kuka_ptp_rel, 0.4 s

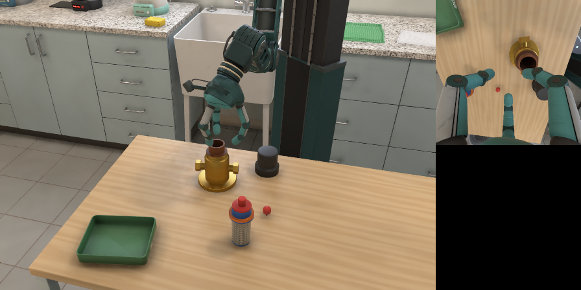R joints -40 10 116 -22 -84 -155, 426 225 1037, 12 3 -99, -98 -15 -12, 58, tips 0 -37 152, 33 19 152, -32 19 153. Torso joints 829. Base. Camera 939 950 1603, -47 -68 -55, -82 58 -1

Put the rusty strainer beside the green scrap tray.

PTP_REL {A1 3.20, A2 -5.54, A3 3.34, A4 0.68, A5 1.70, A6 -0.17}
